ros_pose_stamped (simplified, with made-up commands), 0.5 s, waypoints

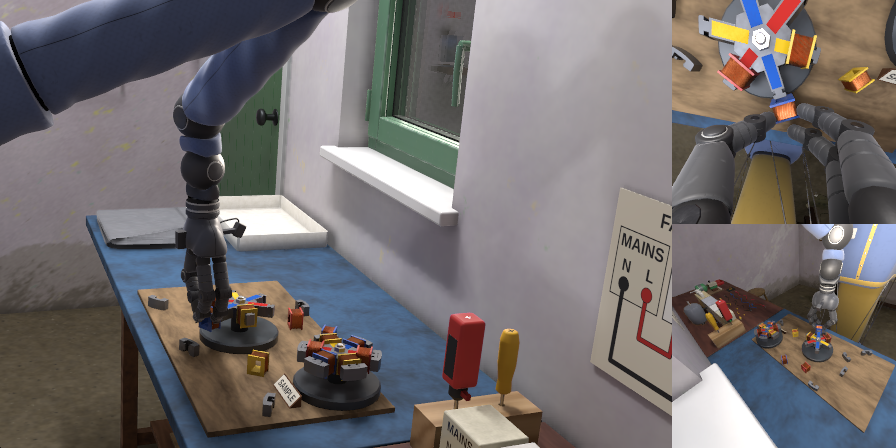R 528 52 96, 3 -2 -100, 16 -99 2, 19, tips 0 -21 176, 15 25 179, -15 15 176. Base. Camera 142 -1367 690, 40 88 -27, 92 -39 8
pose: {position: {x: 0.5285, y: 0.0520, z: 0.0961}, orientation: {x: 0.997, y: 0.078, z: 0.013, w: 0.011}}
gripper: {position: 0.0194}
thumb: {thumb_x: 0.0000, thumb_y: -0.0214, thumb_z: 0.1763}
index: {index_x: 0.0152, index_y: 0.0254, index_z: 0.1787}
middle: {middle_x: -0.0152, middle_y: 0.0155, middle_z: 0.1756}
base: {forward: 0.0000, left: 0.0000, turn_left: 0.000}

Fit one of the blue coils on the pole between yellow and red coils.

pose: {position: {x: 0.5480, y: 0.0636, z: 0.0949}, orientation: {x: 0.996, y: 0.082, z: 0.016, w: 0.010}}
gripper: {position: 0.0042}
thumb: {thumb_x: 0.0000, thumb_y: -0.0129, thumb_z: 0.1734}
index: {index_x: 0.0152, index_y: 0.0114, index_z: 0.1746}
middle: {middle_x: -0.0152, middle_y: 0.0147, middle_z: 0.1757}
